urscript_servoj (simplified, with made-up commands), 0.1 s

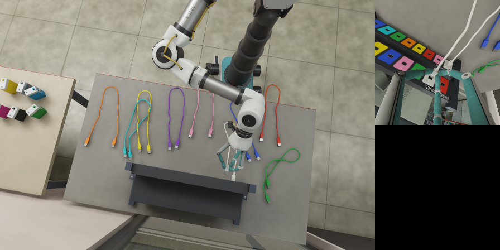R joints 53 38 -74 108 26 -84 -14, 676 -163 183, 58 -11 -81, 16 99 -3, 7, tips 0 -19 199, 5 3 198, -4 3 197. Torso joints 543. Base. Camera 713 -331 1218, -20 -1 -98, -3 100 0
servoj([0.9317, 0.6637, -1.2848, 1.8867, 0.4461, -1.4591, -0.2503])
rq_move(244)
set_thumb([0.000, -0.019, 0.199])
set_index([0.005, 0.003, 0.198])
set_middle([-0.004, 0.003, 0.197])
set_torso([0.543])
set_base([0.000, 0.000, 0.0000])

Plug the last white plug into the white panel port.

servoj([0.9418, 0.6513, -1.2775, 1.8611, 0.4693, -1.4630, -0.2555])
set_thumb([0.000, 0.001, 0.193])
set_index([-0.006, -0.014, 0.190])
set_middle([0.007, -0.011, 0.190])
set_base([0.000, 0.000, 0.0001])
